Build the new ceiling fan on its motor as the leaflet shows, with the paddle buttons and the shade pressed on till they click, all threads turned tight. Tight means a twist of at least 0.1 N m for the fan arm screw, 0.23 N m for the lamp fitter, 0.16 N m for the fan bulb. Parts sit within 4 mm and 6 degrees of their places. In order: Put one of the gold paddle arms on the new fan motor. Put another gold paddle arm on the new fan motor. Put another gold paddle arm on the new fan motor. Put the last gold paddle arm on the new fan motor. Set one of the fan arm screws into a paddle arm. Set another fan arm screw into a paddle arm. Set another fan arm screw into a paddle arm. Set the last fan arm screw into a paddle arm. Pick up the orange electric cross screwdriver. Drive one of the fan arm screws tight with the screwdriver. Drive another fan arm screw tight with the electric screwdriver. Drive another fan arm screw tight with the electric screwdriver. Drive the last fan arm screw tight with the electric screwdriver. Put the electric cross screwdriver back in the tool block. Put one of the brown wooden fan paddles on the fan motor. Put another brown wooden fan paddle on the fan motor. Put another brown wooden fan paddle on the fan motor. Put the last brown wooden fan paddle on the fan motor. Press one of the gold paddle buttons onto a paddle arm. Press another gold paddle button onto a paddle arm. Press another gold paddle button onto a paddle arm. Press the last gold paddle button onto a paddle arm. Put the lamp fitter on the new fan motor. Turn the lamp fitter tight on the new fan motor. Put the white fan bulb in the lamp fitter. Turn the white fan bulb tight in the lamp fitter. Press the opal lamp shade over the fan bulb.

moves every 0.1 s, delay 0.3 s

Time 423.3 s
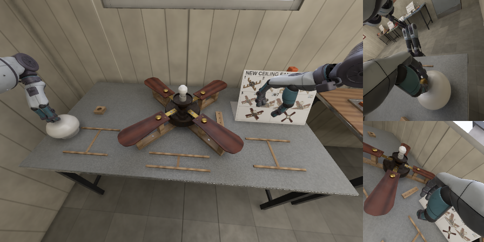C549 R585586344500600500461500592043t521526653i534590654m509590655e666519231 L334622364500600499441501581014t522459653i534424654m509425654e345541286

L539466504500494500500t502483495i498509497m499508497
L552469507500492500500t502481494i498510497m499509496
L556474508499491500500
L557476509499491499500
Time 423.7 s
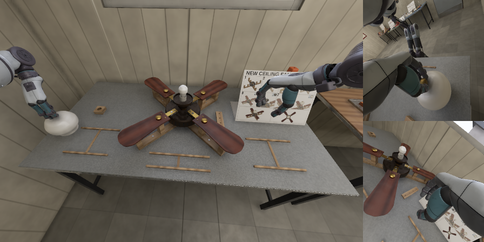C549 R585586344500600500461500592043t521526653i534590654m509590655e667519230 L338615365500600500439500579014t522459653i534425654m509425654e344538284

L557476509500492499500e502494503
L556475508500492499500e503493504
L557474508500491499500t502482495i498510497e505491508
L558475508500491498500e506492509
